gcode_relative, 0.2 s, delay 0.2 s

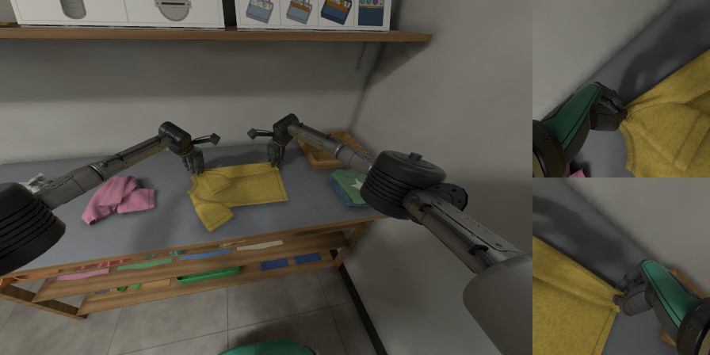R 720 -134 831, -10 0 -100, 99 3 -10, 0, tips 16 34 123, 21 49 125, 3 48 124, -13 52 122, -29 53 110. L 701 152 828, -10 1 -99, -99 -4 10, 0, tips 20 -51 120, 21 -65 125, 5 -45 122, -13 -55 122, -29 -57 110. Base. Head -9 34. Camera 151 -13 1282, 73 -12 -68, -15 -99 2

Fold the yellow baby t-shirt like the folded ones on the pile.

T1 G91 G1 X0.0 Y0.0 Z0.0 A0.0 B0.0 C0.0 S37.1
T1 M100 (index) 0.2 2.3 -0.3
T1 M100 (middle) -0.1 4.0 0.4
T1 M100 (little) 0.4 2.1 -0.3
T2 G91 G1 X0.4 Y0.5 Z0.2 A0.0 B0.0 C0.0 S38.9
T2 M100 (thumb) -0.4 -1.1 -0.1
T2 M100 (index) 0.0 -1.6 0.1
T2 M100 (middle) -0.4 -5.4 -0.2
T2 M100 (ring) -0.1 -3.5 0.0
